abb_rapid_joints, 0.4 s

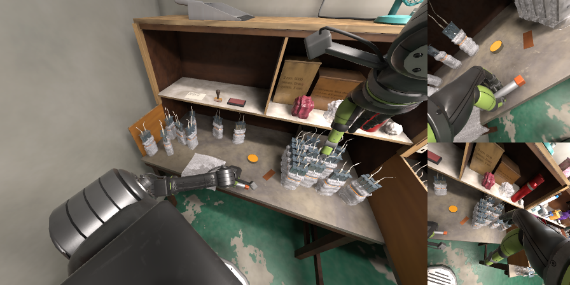R joints 120 15 -83 102 84 -97 86, 426 24 1212, 0 0 -100, 100 0 0, 96, tips 15 -12 123, 21 106 124, 4 106 125, -13 107 122, -28 104 102. L joints 8 38 -34 114 3 -76 65, 433 232 775, 4 -5 -100, -94 -34 -2, 15, tips 15 -31 124, 21 -60 125, 4 -60 125, -13 -58 122, -28 -57 109. Torso joints 444. Camera 83 57 1417, 53 49 -69, 68 -74 0
T_ROB_R: MoveAbsJ [119.9,15.0,-82.8,102.2,84.4,-96.7,86.5], vmax, fine, tool0;
T_ROB_R: g_MoveTo 96.0;
T_ROB_R: Set_thumb [14.9,-12.0,123.1];
T_ROB_R: Set_index [21.1,105.6,124.2];
T_ROB_R: Set_middle [3.9,106.3,125.3];
T_ROB_R: Set_ring [-12.6,106.7,121.6];
T_ROB_R: Set_little [-28.2,104.3,102.2];
T_ROB_L: MoveAbsJ [8.2,37.7,-34.5,114.2,3.0,-75.7,64.8], vmax, fine, tool0;
T_ROB_L: g_MoveTo 14.7;
T_ROB_L: Set_thumb [15.4,-30.5,124.2];
T_ROB_L: Set_index [20.6,-60.5,125.3];
T_ROB_L: Set_middle [4.0,-60.0,124.9];
T_ROB_L: Set_ring [-13.1,-58.5,122.4];
T_ROB_L: Set_little [-28.0,-56.9,109.3];
Set_torso [444.3];

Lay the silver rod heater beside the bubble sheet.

T_ROB_L: MoveAbsJ [8.2,37.8,-34.4,114.4,3.1,-76.0,64.8], vmax, fine, tool0;
T_ROB_L: g_MoveTo 0.1;
T_ROB_L: Set_thumb [17.0,-48.8,117.9];
T_ROB_L: Set_index [20.1,-51.0,122.1];
T_ROB_L: Set_middle [4.2,-56.4,123.3];
T_ROB_L: Set_ring [-12.2,-53.4,120.5];
T_ROB_L: Set_little [-27.9,-57.5,109.3];
